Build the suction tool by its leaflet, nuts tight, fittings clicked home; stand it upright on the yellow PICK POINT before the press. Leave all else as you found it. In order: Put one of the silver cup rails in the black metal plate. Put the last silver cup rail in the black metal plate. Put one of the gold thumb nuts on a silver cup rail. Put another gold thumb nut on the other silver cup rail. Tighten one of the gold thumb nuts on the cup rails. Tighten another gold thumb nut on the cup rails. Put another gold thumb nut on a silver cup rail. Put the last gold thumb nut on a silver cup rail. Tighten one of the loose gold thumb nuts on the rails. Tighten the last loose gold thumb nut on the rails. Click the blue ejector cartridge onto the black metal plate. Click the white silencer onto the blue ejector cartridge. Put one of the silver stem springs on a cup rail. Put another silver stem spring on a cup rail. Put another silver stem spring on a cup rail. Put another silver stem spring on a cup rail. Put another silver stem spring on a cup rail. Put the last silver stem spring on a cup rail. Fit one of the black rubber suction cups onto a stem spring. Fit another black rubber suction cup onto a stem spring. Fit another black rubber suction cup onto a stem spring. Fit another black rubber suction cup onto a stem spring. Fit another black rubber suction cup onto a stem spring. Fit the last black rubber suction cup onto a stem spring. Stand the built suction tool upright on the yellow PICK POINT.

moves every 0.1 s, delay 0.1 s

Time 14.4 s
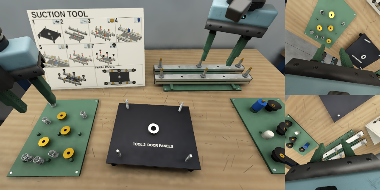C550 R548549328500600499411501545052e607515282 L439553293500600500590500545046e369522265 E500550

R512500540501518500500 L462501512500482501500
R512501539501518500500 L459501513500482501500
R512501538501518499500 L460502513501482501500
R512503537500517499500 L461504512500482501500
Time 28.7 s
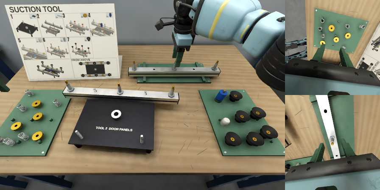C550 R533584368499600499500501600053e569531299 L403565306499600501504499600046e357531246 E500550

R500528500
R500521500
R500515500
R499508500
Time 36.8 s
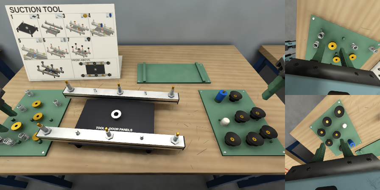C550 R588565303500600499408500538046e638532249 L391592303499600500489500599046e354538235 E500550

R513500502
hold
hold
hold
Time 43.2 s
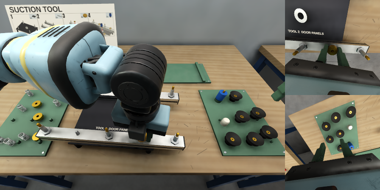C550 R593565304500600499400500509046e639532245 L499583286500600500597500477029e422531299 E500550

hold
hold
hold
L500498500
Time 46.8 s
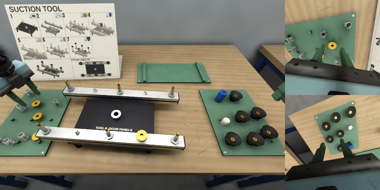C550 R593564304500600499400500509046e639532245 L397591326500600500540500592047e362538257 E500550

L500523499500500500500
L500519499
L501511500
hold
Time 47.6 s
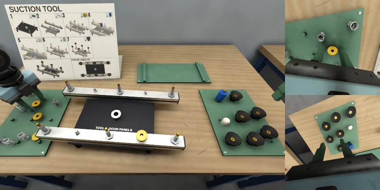C550 R593564304500600499400500509046e639532245 L398600326500600500539500592030e362541257 E500550

L500500500500500500470
hold
hold
R491500498500496500497 L500489500e500494500
R481500496500492500500 L500478500500499500500e500491500
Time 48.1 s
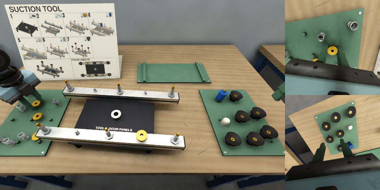C550 R593564303500600499400500509046e639532245 L398600326500600500539500592028e362541257 E500550

R470500494500488500500 L502466500500496500500e500488501
R464501493500485500500 L506459500500493500500e502487504
R460500493500483500500 L514454501500491500500e504486507
R458499492500482500500 L523455502500489500500
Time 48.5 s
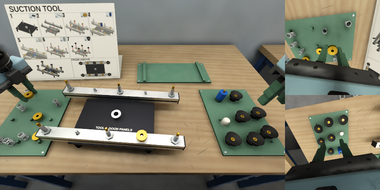C550 R579564301500600500401500489043e637531251 L399585326500600501532500595028e362537257 E500550

R458501492500482500500 L532465502499489500500
R458500492500482500500e482493528 L540472503500489500500
R458501491500482500500 L546482503500490500500
R458500492500482501500 L549490503500491500500
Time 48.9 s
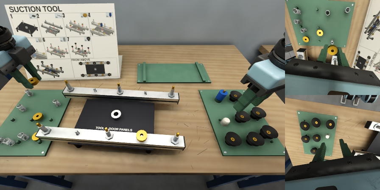C550 R561565297501600500407501463043e630529263 L414570327499600500516500599028e367531265 E500550

R458500492500482501500 L551497503500492499500
R458500492500482500500 L551500504500492499500e525494526
R458500492500482500500e469492528 L551502503500493500500
R458500492500483501500 L550504503500493500500
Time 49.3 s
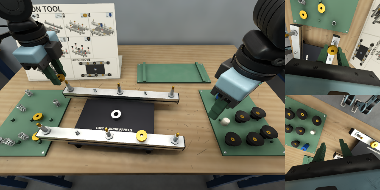C550 R543565294501600500421501439043e618527276 L436569328500600500504500600028e377529276 E500550

R458500492500482501500 L547510503500492499500
R457501492500482500500 L540514503500491499500
R454501491500483500500 L526517501500492500500
R451502490500483500500e454497522 L513515501501493500500
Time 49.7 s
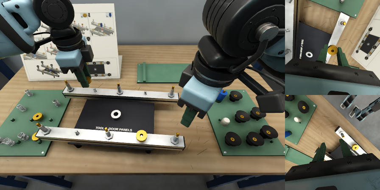C550 R524565290501600500440500420043e603525287 L455573329500600500492500600028e389529286 E500550

R454505491500482501500e456498517 L504510500
R459508492500482501500e460501513
R467511493500482500500e466504510
R474514495500482500500
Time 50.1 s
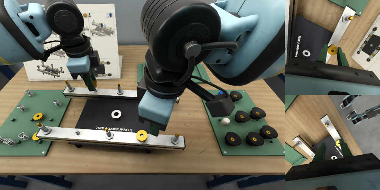C550 R505568286501600500463500407043e584525296 L457577329500600500487500599028e392531288 E500550

R481516497500483501500
R487516498500485501500
R494513498500489500500
R498510499500492500500
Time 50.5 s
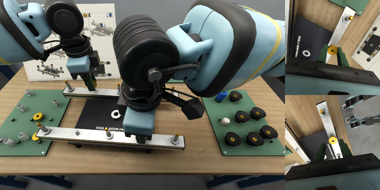C550 R498574285500600499486499401043e574529298 L457577329500600500487500599028e392531288 E500550

R500505500
hold
hold
R500505500 L500505500
R499510500 L500511500
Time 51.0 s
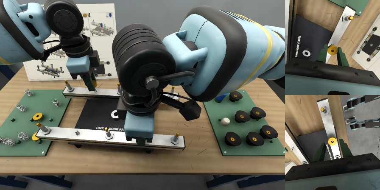C550 R498576285500600499491499400043e574531298 L457577329500600500487500599028e392531288 E500550

R499511500 L500513500499500500500
R500509500 L500511500
R500509500 L500506500
R500509500
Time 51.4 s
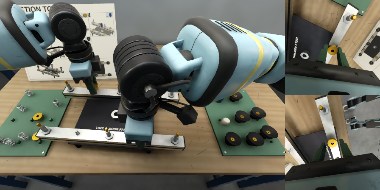C550 R497580285500600499491499400043e574533299 L457582329500600499487500599028e392533288 E500550

R500505500
hold
R500500500
hold
R500500500500500500460
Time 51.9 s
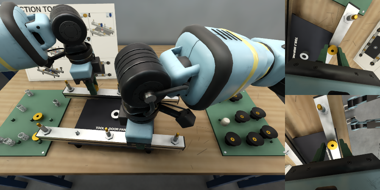C550 R497583285500600499491499400043e574535299 L457582329500600500487500599028e392534288 E500550

R500500500500500500460
R500500500500500500462
hold
R500500500500503500500 L500500500500503500500
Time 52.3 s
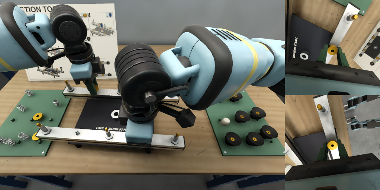C550 R497583285500600499491499400029e574535299 L457582329500600500487500599028e392534288 E500550

R500500500500522500500 L500500500500522500500e500498500
R500500500500542500500 L500500500500543500500
R500500500500552500500e502495500 L500500500500552500500
R500500500500554500500 L500500500500554500500
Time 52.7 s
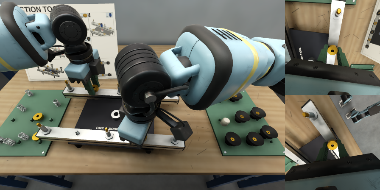C550 R497583285500600499451500413029e574534299 L457582329500600500529500596028e392534288 E500550

R500500500500554500500 L500500500500554500500e500499500
R500500500500553500500 L500500500500554500500
R500500500500553500500e500493499 L500500500500554500500
R500500500500554500500 L500500500500554500500
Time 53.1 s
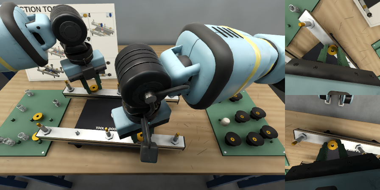C550 R497583285500600500403500474029e574532298 L457583329500600500589500545028e392534288 E500550

R500500500500554500500 L500500500500554500500
R500500500500554500500 L500500500500554500500
R500500500500554500500e501493500 L499500500500554500500e498500499
R500500500499554500500 L499500500500554500500
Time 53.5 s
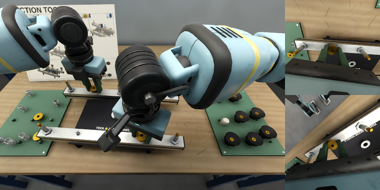C550 R497583285500600500415500552029e574531298 L457583329500600500594500467028e392536288 E500550

R500500500500554500500 L499500500500554500500
R500500500500554500500 L499500500500554500500
R500500500500554500500e500492499 L499500500500554500500e500499500
R500500500500554500500 L499500500500554501500
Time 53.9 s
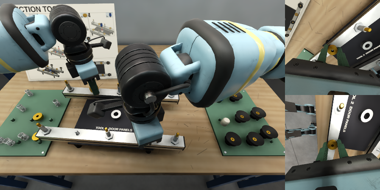C550 R497583285500600500478500598029e574528298 L457582329500600500542500409028e391536288 E500550

R500500500499554500500 L499500500500554501500
R500500500499554500500 L499500500500554500500e500500500
R500500500500553500500e500490499 L499500500500554500500
R500500500500553500500 L499500500500554501500
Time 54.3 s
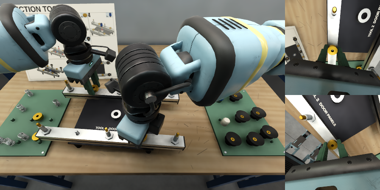C550 R497583285500600500555500584029e574525298 L457582329500600500463500407028e391535288 E500550

R500499500499554500500 L499500500500554501500e502500501
R500499500499554500500 L499500500500554500500
R500499500500554500500 L499500500500554500500
R500499500500554500500 L499500500500554501500e500499500
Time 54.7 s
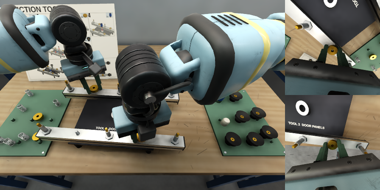C550 R497583285500600500600500509029e574520297 L457583329500600500404500472028e391537288 E500550

R500499500500554500500 L499500500500554500500
R500499500500554500500 L499500501500555500500
R500499500499554500500e499489497 L499500501500554501500e500499500
R500499500499550500500 L500500500500550500500
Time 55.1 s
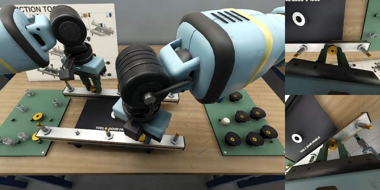C550 R497583285500600500581500442029e574518296 L457583329500600500409500542028e391537288 E500550

R500499500500531500500 L500500500500531500500
R500499500500511500500 L500500500500512500500
R500499500500502500500
hold
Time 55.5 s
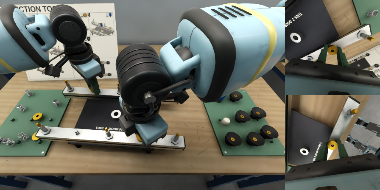C550 R497583284500600499554499416029e574515295 L457582329500600500431500573028e392536288 E500550

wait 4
R500498500
hold
hold
R500498500500500500510 L500500500500500500510
R500498500500500500509
hold
hold
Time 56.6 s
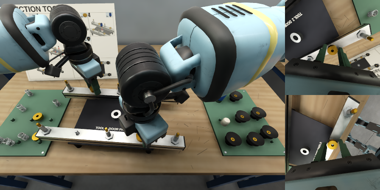C550 R497582285500600500554500416038e574515295 L457582329500600500431500572038e392536288 E500550

R500501500500488500500 L500500500500488500500
R500501500500467500500 L500500500500468500500
R500500500500453500500 L500500500500453500500e500498500
R500500501500448500500 L500500500500448500500
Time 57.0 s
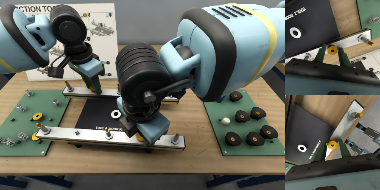C550 R497582285500600499571499430038e574516296 L457582329500600500417500556038e392537288 E500550

R500500500500447500500 L500500500500447500500
R500500500501448500500e500506501 L500500500500447500500e499498499
R500500500501448500500 L500500500500447500500
R500500500500447500500 L500500500500448500500
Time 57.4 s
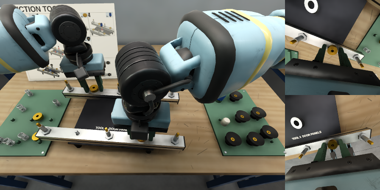C550 R497582285500600499600500500038e574520297 L457583329500600500402500481038e391536288 E500550

R500501500500447500500 L500501500500448501500
R500500500500448500500 L500499501500447501500e500497500
R500500500500448500500 L500500500500447500500
R500500500500448500500e501505501 L500500500500448500500
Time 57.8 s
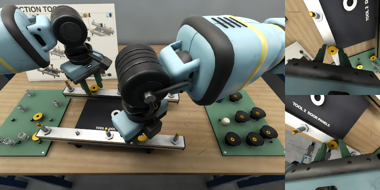C550 R497583285500600499571500571038e574524297 L457583329499600500444500417038e392536288 E500550

R500500500500447500500 L500500500500448500500e500498500
R500500500500447500500 L500500500500448500500
R500500500500447501500 L500499500500447500500
R500501500500448500500 L500500500500447500500e500498500
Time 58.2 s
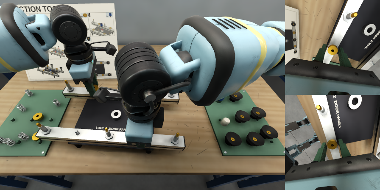C550 R497582285500600499490501599038e574527298 L457583329499600500528500404038e392536288 E500550

R500500500500448500500 L500500500500448500500
R499500500500447500500 L500500500500448500500
R500500500500448500500e500503500 L500500500500448500500e498499499
R500500500500448500500 L500500500500447500500
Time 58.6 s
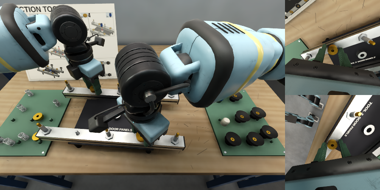C550 R497583285500600499422501563038e574530298 L457583329499600500588500452038e392535288 E500550

R500500500500448500500 L500500500500447500500
R500500500500448500500 L500500500500448500500e500498500
R500500500500447500500 L500500500500448500500
R500500500500447500500 L500500500500448500500
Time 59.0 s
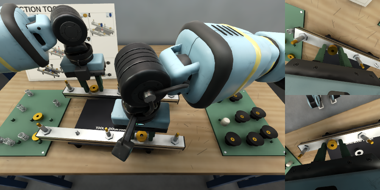C550 R497582285500600499400500500038e574531298 L457583329500600500598500519038e392535288 E500550

R500500500500448500500e500503500 L500500500500447500500e498498499
R500500500500448500500 L500500500501447500500
R500500500500459500500 L500500500501459500500
R500500500500480500500 L500500500500481500500
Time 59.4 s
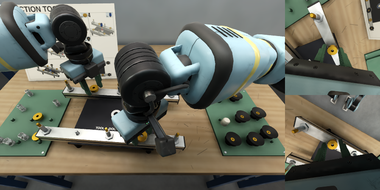C550 R497582285500600499429500429038e574533298 L457583329500600500556500583038e392534288 E500550

L500500500500495500500
hold
hold
R500500500500500500500
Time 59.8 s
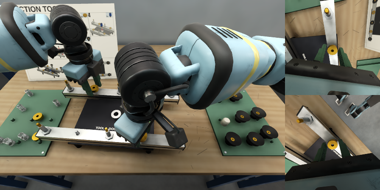C550 R497582285500600499443500418038e574534299 L457583329500600500540500592038e391534288 E500550

R500500500500500500462 L499500500500500500462
hold
L500500500
hold
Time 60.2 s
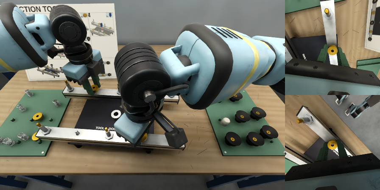C550 R497582285500600499443500418027e574534299 L457583329500600500540500592029e391534288 E500550

R500500500500504500500 L500500500499504500500
R500500500500522500500 L500500500499522500500
R500500500500541500500e501495500 L500500500500542500500e501499500
R500500500500550500500 L500500500500551500500
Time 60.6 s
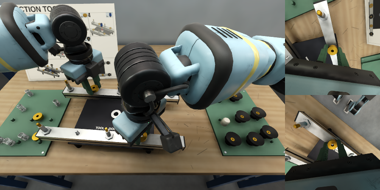C550 R497582285500600499426500432027e574534299 L457583329500600500560500580028e391534288 E500550

R500500500500552500500 L500500500500552500500
R500500500500553500500 L500500500500553500500e500500500
R500500500500553500500 L500500500500553500500
R500500500500553500500e500492499 L500500499500553500500
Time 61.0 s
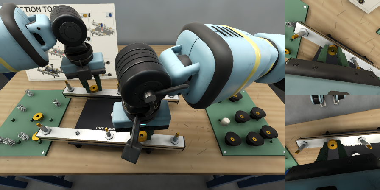C550 R497583285500600499400500504027e574532298 L457583329500600500599500514028e392535288 E500550

R500500500500552500500 L500500499500552500500
R500500500500552500500 L499500500500552500500
R500500500500553500500 L500500500500553500500
R500500500500553500500e500493499 L500500500500553500500e499499500
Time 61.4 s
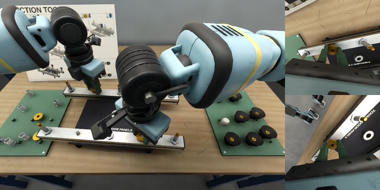C550 R497583285500600500440500580027e574530298 L457583329500600500574500433027e391536288 E500550

R499500500500553500500 L500500500500553500500
R499500500500552500500 L500500500500552500500
R499500500500552500500 L500500500500552500500
R499500500500552500500e500492499 L500500500500553500500e500498500
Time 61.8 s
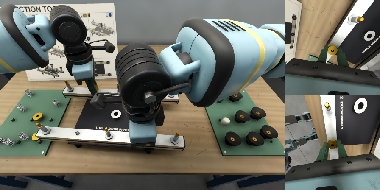C550 R497583285500600500504500600027e574527298 L457583329500600500515500401027e391536288 E500550

R499500500499553500500 L500500500500553500500
R499500500500553500500 L500500500500553500500
R499500501500553500500 L500500500500553500500
R499500501500553501500e501491498 L500500500500553500500e500499500
